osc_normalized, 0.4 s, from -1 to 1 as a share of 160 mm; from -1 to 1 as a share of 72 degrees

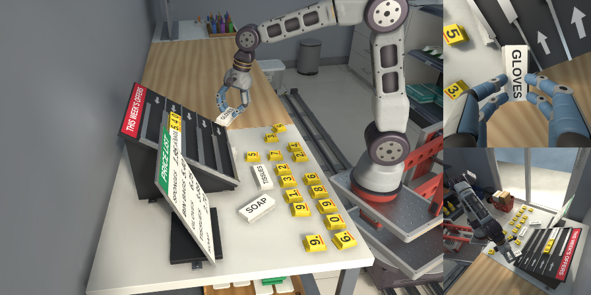R 724 -333 109, 24 -10 -97, 58 -78 23, 26, tips 18 -22 146, 18 20 145, -18 24 146, -18 -23 146. Base. Camera 1222 576 629, -38 -75 -55, -88 47 -4

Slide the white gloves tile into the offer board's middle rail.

[0.467, -0.160, 0.205, -0.182, -0.134, 0.263, 0.82, 0.000, 0.000, 0.000, 0.000, 0.000, 0.000, 0.000, 0.000, 0.000, 0.000, 0.000, 0.000, 0.000, 0.000, 0.000]
